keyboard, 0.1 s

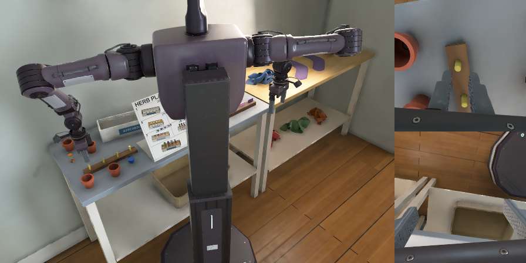R 352 787 1258, 0 100 0, -62 0 -79, 110. L -543 901 1051, 0 100 0, -40 0 92, 22. Base. Camera 985, -2 59 81, 100 4 0

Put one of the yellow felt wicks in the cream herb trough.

L> f1
